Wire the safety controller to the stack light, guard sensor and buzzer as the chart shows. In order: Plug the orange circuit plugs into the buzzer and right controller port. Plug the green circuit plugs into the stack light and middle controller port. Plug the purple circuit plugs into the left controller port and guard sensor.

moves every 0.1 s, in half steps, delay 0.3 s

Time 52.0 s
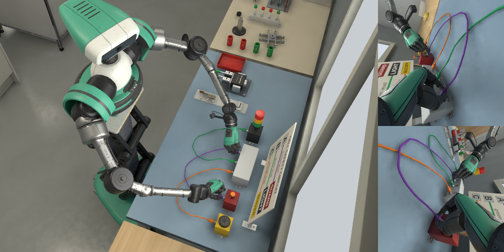C556 R541909429548586482535500594003t515535624i515559626m507545562r490543555l478542551e439828410 L563910493547586480538500593002t515465623i516441625m507455563r490456556l478458551e512824583

Rt500495500i500505500m500500502r500499501l500499501 Lt500501500i500499500
Ri499504500m500501504r500499502l501497503
R496494502m499500505r500498506l500499503 L497494500t500503500i500497500
R482470506t500496500i500503499m499498507r500499504l501499505 L483468505t500506500i500496500m500502504r500502503l500501504
R467446510t500498500i500502500r500497504 L470444512t500505501i499496500m500501506r500501503l500501503
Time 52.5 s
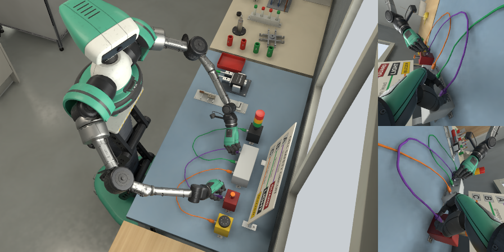C556 R542909429548586482535500594009t515530624i516564626m507545564r490543556l478542551e440828410 L563910493547586480538500593006t515467623i516438625m507454563r490456556l478458551e512824583

R464446507500502500500t500495500i500505500m500499504r500499505 L466446517500496500500t500507501i499494500m500500506r500502506l501503504
R468462502500506500500m500500502l500500502 L472462516500494500500m499500506r500501503l501501504
R473472502500508500500m500500502r500501503 L479472514500492500500m499501505l501501504
R476474501502506501500l500500502 L482474514502492501500r500500502l500499503
R476474501502506501500m500500501 L475474506499494502500m500500502l500500502e517406472
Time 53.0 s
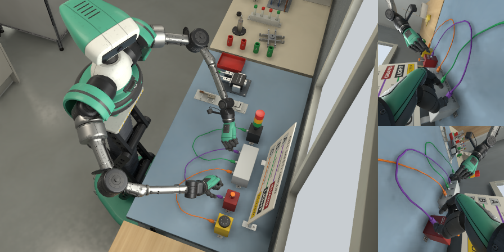C556 R536900431548585481536500593016t515525624i515569625m506543572r490539564l478540557e432820403 L558901496548586481536500593016t515475624i515432625m507456569r490459561l478461555e514811590

R474474500499508502500t500498500i500502500e482466484 L476472511499494502500t500502500i500498500r500500502e514392453
R473478499499508502500l501499501e481466485 L482474519500492500500r500500502e503414467
R474480497500510500500e481474488 L485480522502490501500m500500501e498454496
R476482499500510500500 L484484520502490501500e494474513
R477482500500510500500 L485484519502490501500r500501501e494486521
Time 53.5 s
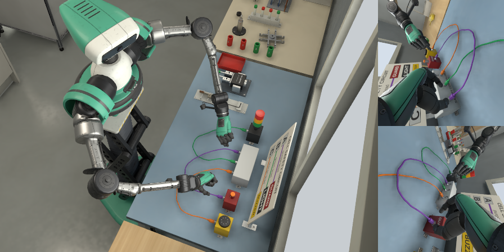C556 R529893431547586478543500590020t515522624i515572625m506543574r490540566l478540559e427812398 L552893499549586484530501595020t515478624i515429625m506457574r490459564l478461559e517789584

R478482498500510500500 L485484519500490500500e493486522
R477482497500510500500 L482484516500490500500e493490522
R477482497500510500500 L484488513500492500500
R477482497500510500500 L492492507
R481486498500508500500 L498498503500498500500
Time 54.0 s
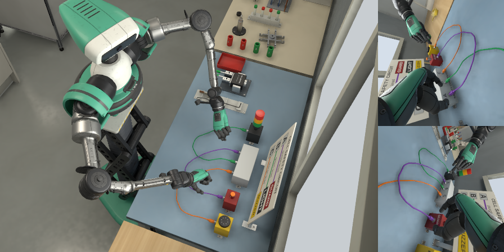C556 R523888431545585474551500586021t515521624i515573625m506543574r490540566l479539560e420808396 L548889504550586489521501598021t515478624i515428625m506457574r490460566l478461559e515784589

R490492500
hold
hold
hold
hold
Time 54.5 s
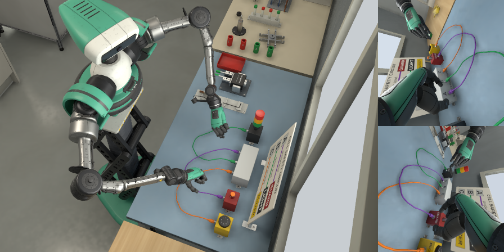C556 R518885430543585471556500583021t515521624i515573625m506543574r490540566l479539560e416808395 L547888506550586490518501598021t515478624i515428625m506457574r490460566l478461559e515783590

hold
R500500503 L500498500
hold
hold
hold
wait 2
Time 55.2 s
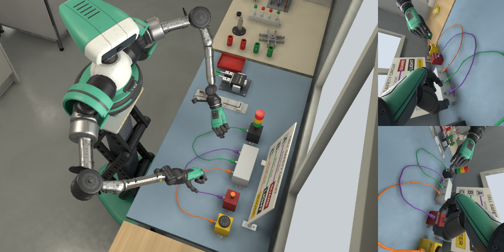C556 R518885430543585471556500583021t515521624i515573625m506543574r490540566l479539560e416808395 L547888506550586490518501598021t515478624i515428625m506457574r490460566l478461559e515783590

hold
hold
hold
hold
hold
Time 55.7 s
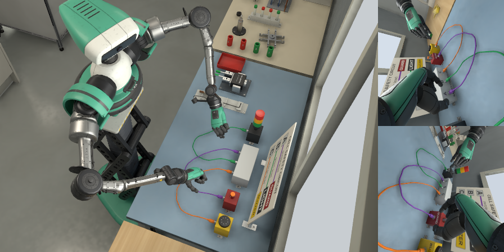C556 R518885430543585471556500583021t515521624i515573625m506543574r490540566l479539560e416808395 L547888506550586490518501598021t515478624i515428625m506457574r490460566l478461559e515783590

hold
hold
hold
hold
hold
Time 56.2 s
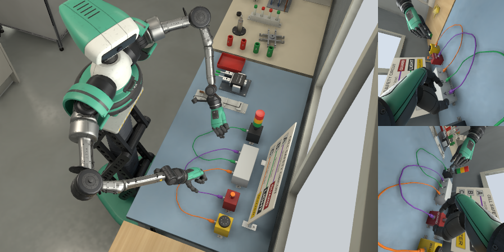C556 R518885430543585471556500583021t515521624i515573625m506543574r490540566l479539560e416808395 L547888506550586490518501598021t515478624i515428625m506457574r490460566l478461559e515783590

done
